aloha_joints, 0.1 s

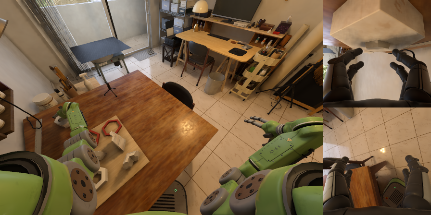R joints 54 -9 53 93 137 147 -131, 399 -517 194, 44 -15 -88, -81 -48 -33, 126, tips 18 -74 147, 18 74 147, -18 74 147, -18 -74 147. L joints 42 42 0 47 -23 -52 -30, 560 768 74, 25 78 -57, -95 30 0, 68, tips 18 42 147, 18 -42 146, -18 -42 146, -18 42 146. Torso joints 695. Base. Camera 109 4 736, 63 2 -78, 4 -100 0
[0.731, 0.739, 0.007, 0.815, -0.400, -0.906, -0.523, 0.54, 0.018, 0.042, 0.147, 0.018, -0.042, 0.146, -0.018, -0.042, 0.146, -0.018, 0.042, 0.146, 0.943, -0.164, 0.924, 1.629, 2.399, 2.572, -2.281, 1.00, 0.018, -0.074, 0.147, 0.018, 0.074, 0.147, -0.018, 0.074, 0.147, -0.018, -0.074, 0.147, 0.695, 0.000, 0.000, 0.000]

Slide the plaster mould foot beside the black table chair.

[0.731, 0.751, -0.008, 0.791, -0.422, -0.877, -0.510, 0.54, 0.018, 0.042, 0.147, 0.018, -0.042, 0.146, -0.018, -0.042, 0.146, -0.018, 0.042, 0.146, 0.942, -0.165, 0.924, 1.630, 2.398, 2.572, -2.281, 1.00, 0.018, -0.074, 0.147, 0.018, 0.074, 0.147, -0.018, 0.074, 0.147, -0.018, -0.074, 0.147, 0.695, 0.000, 0.000, 0.000]
